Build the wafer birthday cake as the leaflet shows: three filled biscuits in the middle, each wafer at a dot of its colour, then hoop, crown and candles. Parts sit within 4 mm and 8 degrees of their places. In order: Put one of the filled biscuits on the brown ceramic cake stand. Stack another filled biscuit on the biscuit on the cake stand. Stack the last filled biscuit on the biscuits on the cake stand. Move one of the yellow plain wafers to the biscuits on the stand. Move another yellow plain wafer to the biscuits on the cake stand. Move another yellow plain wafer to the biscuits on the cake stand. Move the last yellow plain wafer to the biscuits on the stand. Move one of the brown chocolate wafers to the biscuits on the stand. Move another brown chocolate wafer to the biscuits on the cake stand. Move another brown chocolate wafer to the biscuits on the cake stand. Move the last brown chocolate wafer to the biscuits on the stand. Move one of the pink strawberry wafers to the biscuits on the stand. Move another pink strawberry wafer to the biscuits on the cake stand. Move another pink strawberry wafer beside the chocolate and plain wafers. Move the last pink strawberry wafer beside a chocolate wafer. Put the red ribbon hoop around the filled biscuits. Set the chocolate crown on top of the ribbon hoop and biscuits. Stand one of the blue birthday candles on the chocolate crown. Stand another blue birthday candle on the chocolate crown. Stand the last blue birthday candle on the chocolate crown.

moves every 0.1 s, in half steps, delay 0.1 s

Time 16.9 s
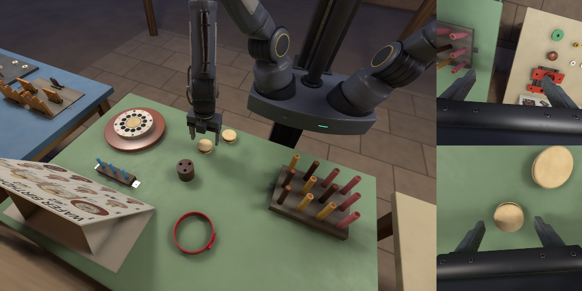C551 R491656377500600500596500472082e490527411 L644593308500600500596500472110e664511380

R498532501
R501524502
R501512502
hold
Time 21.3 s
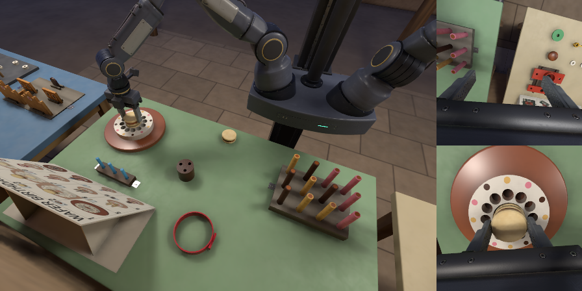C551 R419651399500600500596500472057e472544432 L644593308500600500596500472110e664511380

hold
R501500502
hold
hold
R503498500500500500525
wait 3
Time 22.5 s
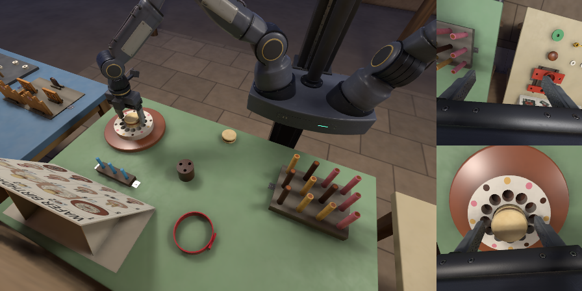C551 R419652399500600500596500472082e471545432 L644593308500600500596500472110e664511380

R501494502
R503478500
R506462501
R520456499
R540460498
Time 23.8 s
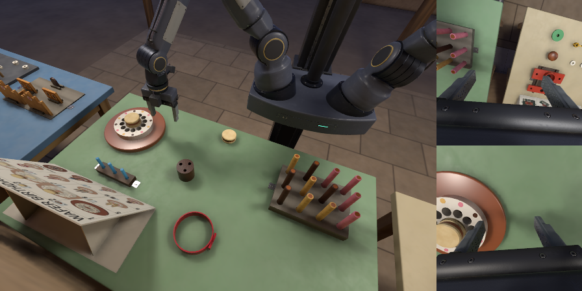C551 R455645396500600500596500472082e488525433 L644593308500600500596500472110e664511380

R610506492
R607506492
R606506493
R607506492
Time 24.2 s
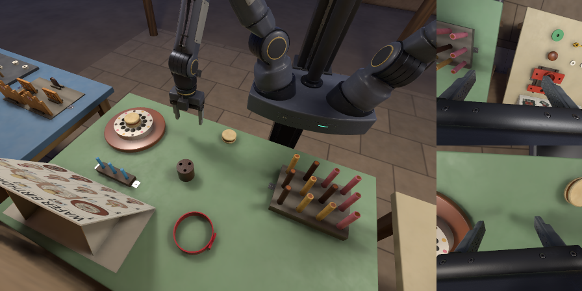C551 R478647394500600500596500472082e494520430 L644593308500600500596500472110e664511380

R609508491
R607508492e509498470
R603508493
R589510494
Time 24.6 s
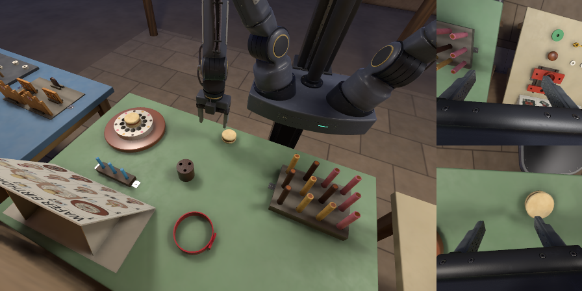C551 R500648393500600500596500473082e498518424 L644593308500600500596500472110e664511380

R561520496
R533528499
R513520500
hold
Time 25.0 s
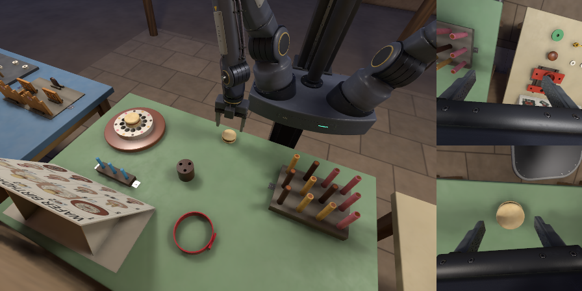C551 R514652391500600500596500473082e498520414 L645593308500600500596500472110e664511380

hold
hold
hold
hold
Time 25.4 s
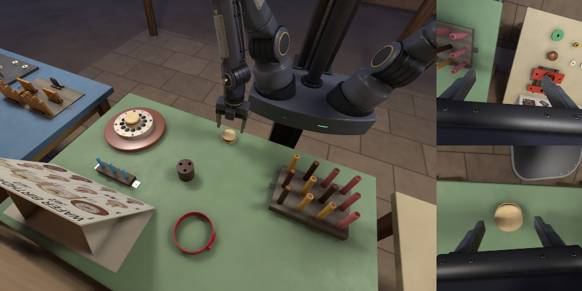C551 R514653391500600500596500472082e497521412 L644593308500600500596500472110e664511380

R500500503
R500502503
hold
hold
hold
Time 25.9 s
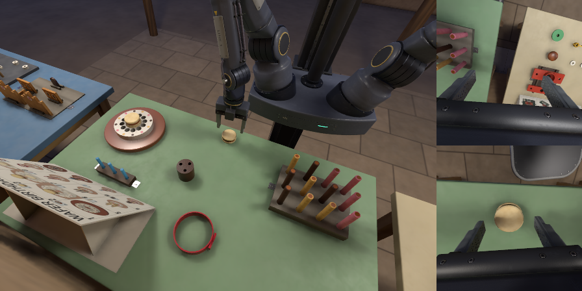C551 R514654392500600500596500472082e497521412 L644593308500600500596500472110e664511380

R497510497
R496522495
R496536495
R499540498
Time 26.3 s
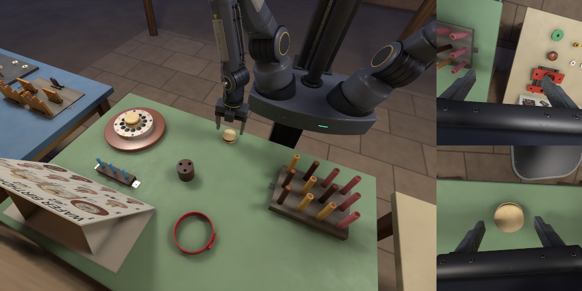C551 R514656391500600500596500472082e496523409 L645593308500600500596500472110e664511380

R500536500
R501524502
R501510502
hold
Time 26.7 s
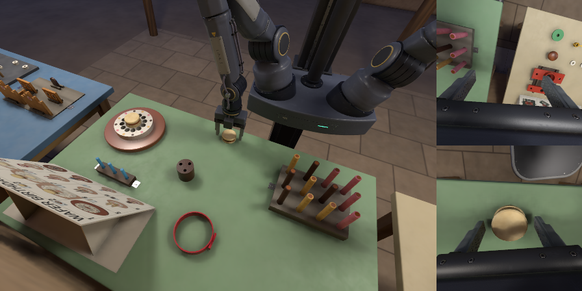C551 R514663390500600500596500472082e491531401 L644593308500600500596500472110e664511380

hold
R501500502498500501473
hold
R500498503500500500500
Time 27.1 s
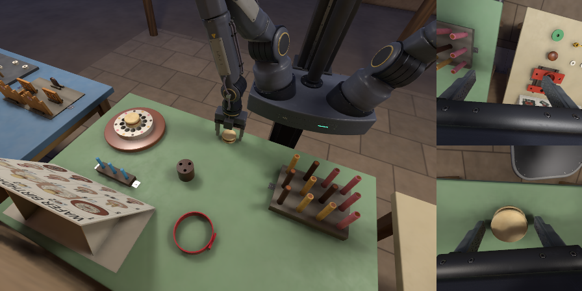C551 R514664390500600500596500472082e490531401 L644593308500600500596500472110e664511380

hold
hold
R501500502
R500490503
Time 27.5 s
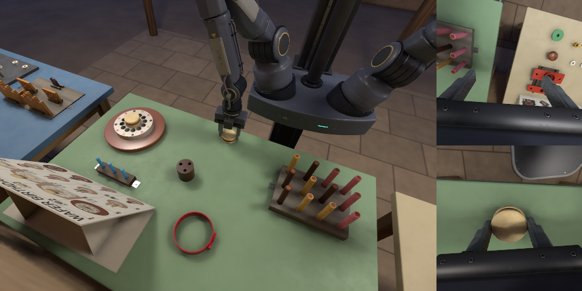C551 R514664390500600500596500472057e490531401 L644593308500600500596500472110e664511380

R497474503
R484462503
R460462505
R434468508
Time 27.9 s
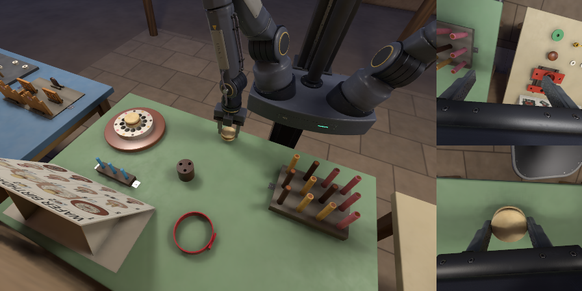C551 R512659391500600500596500472057e495525405 L644593308500600500596500472110e664511380

R409474513
R398476514
R398478511
R398478511
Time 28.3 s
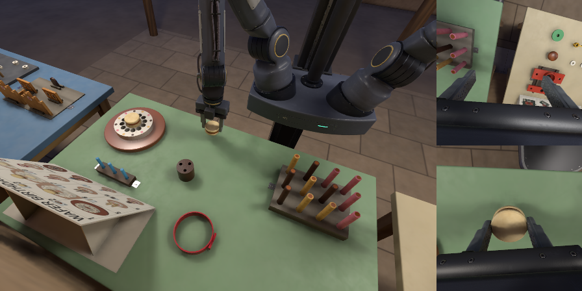C551 R494653392500600500596500472057e494522421 L644593308500600500596500472110e664511380

R396478513
R396478513
R398478511
R398476511e479518522
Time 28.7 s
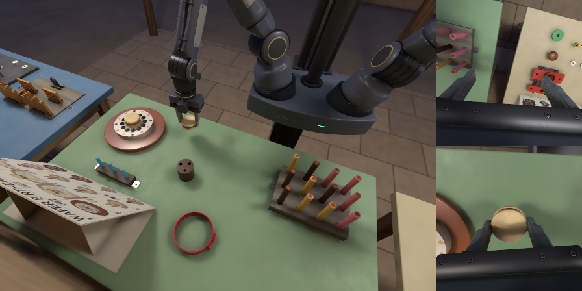C551 R472649394500600500596500472057e491523430 L644593308500600500596500472110e664511380

R398476511
R396478513
R396478513
R395478514
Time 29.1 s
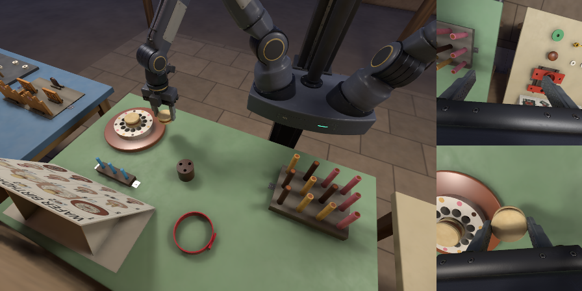C551 R450644396500600500596500472057e486527433 L644593308500600500596500472110e664511380

R398478511
R404482512
R418492511
R441508507
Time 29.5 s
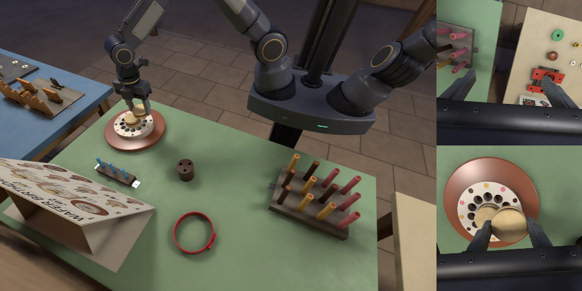C551 R428640398500600500596499472057e479534434 L644593308500600500596500472110e664511380

R467524504
R487526503
hold
R501500502
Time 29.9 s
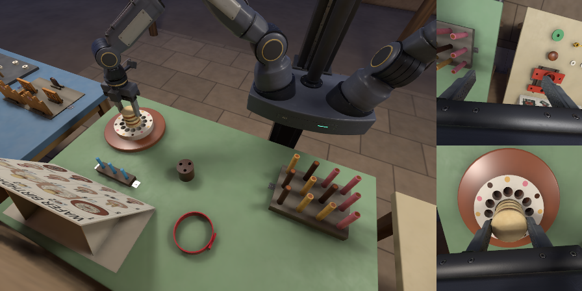C551 R419644399500600500596499472057e474541432 L644593308500600500596500472110e664511380

hold
hold
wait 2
R504496502
hold
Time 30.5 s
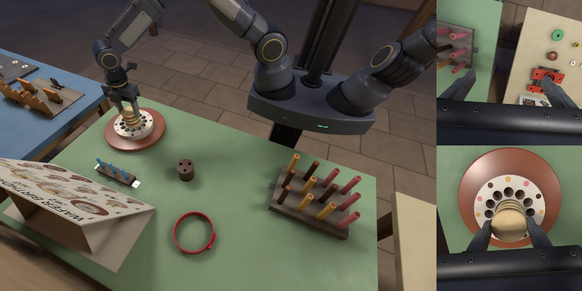C551 R419644399500600500596500472057e474541432 L644593308500600500596500472110e664511380

hold
hold
R501504502
R501508502
R501506502
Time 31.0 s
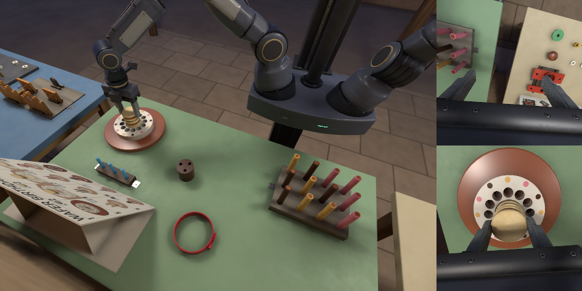C551 R419645399500600500596500472057e474541432 L644593308500600500596500472110e664511380

hold
hold
R503498500500500500525
hold
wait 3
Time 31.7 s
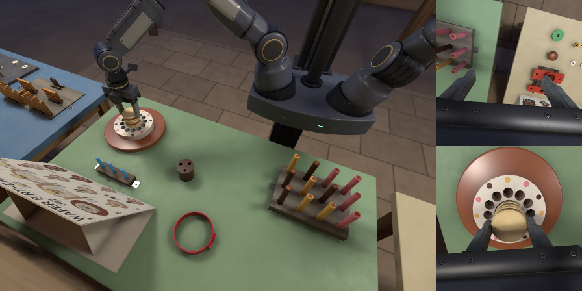C551 R419646399500600500596500472060e474541432 L644593308500600500596500472110e664511380

hold
R503494503
R503478503
R507460499
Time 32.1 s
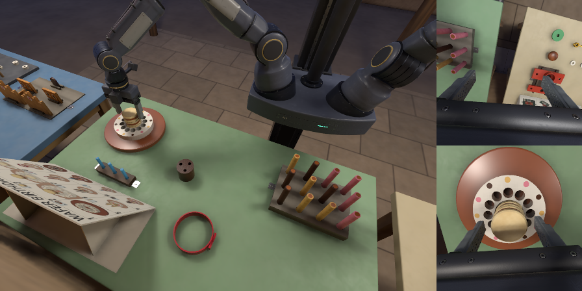C551 R419645399500600500596500472082e474541432 L644593308500600500596500472110e664511380

R525454492
R548460483e529462507
R576474473
R595484468
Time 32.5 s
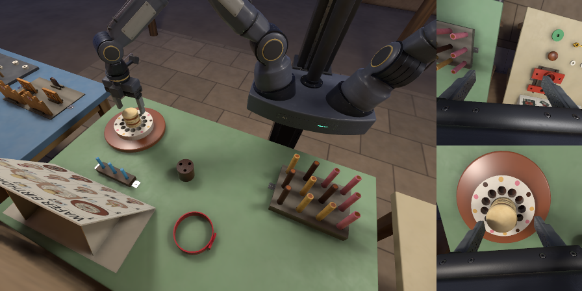C551 R424637397500600500596500472082e479535433 L644593308500600500596500472110e664511380

R607490463
R610490464500502500500
R609490465
R610490464
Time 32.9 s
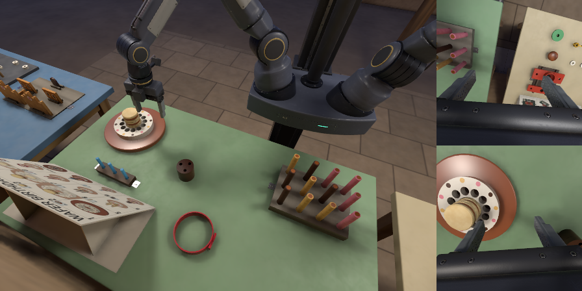C551 R445635390499600500596501472082e488525432 L644593308500600500596500472110e664511380

R607492463
R609490462
R604490463499502498500
R607492463
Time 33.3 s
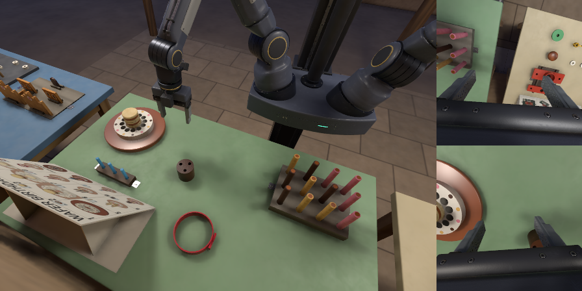C551 R468633382499600500596501471082e496519430 L644593308500600500596500472110e664511380

R609492465
R607490463e508496488
R606490465502502499500
R607492463
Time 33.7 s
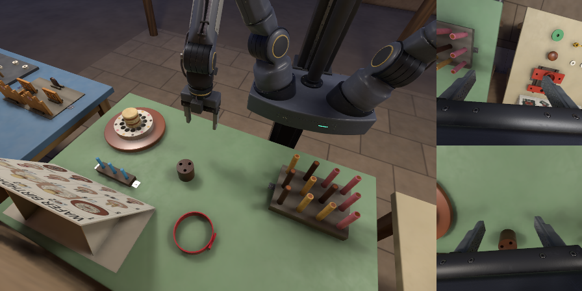C551 R491631374499600500596501471082e500516428 L644593308500600500596500472110e664511380

R609492462499502498500
R607492463
R606492465
R606492465
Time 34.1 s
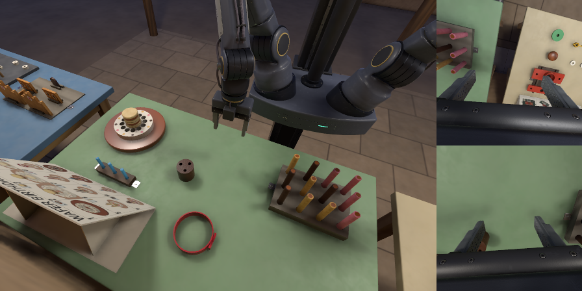C551 R514630366499600500595500469082e501517421 L644593308500600500596500472110e664511380

R606492465
R609490462499502498500
R604490463e518516428
R604492463
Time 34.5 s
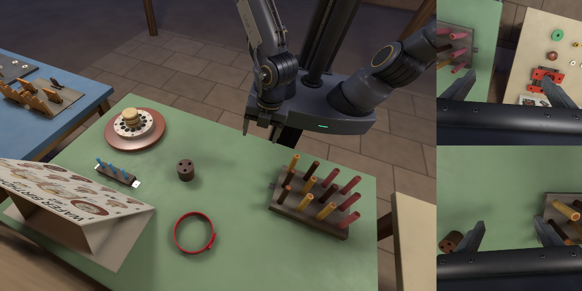C551 R537628358500600500595500469082e504518408 L644593308500600500596500472110e664511380

R606492465
R600494467
R573506476
R541520487 L500498503
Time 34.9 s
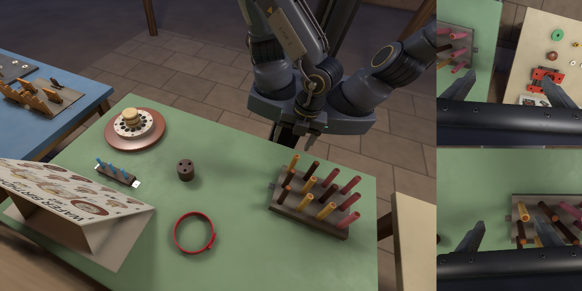C551 R559627351500600500595500468082e512522392 L645593308500600500596500472110e664511380

R516516497
R504506502
hold
hold
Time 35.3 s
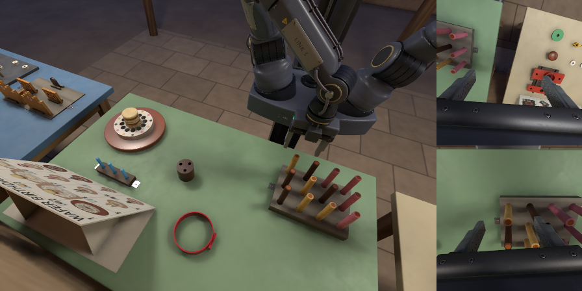C551 R565630349500600500595500468082e515523386 L645593308500600500596500472110e664511380

hold
hold
R497498503
hold
hold
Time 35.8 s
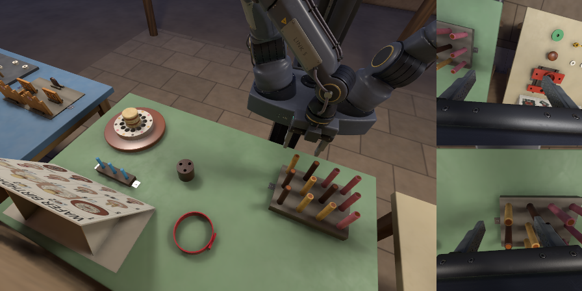C551 R565630349500600500595500468082e515523387 L645593308500600500596500472110e664511380

hold
R498500501500502500460
R498500501500502500460
R500500503500500500460
hold
R500498503500500500460
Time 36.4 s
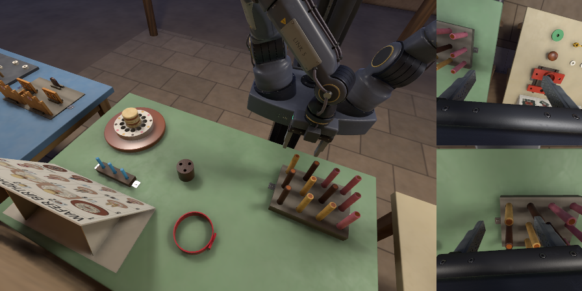C551 R565630349500600500595500468076e515523387 L645593308500600500596500472110e664511380

R500498503500500500470
hold
hold
R497504497
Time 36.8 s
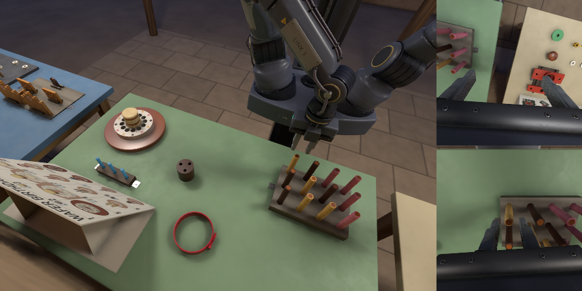C551 R565630349500600500595500468032e515523387 L645593308500600500596500472110e664511380

R492514491
R492526491
R495538497
R497542500e501524470
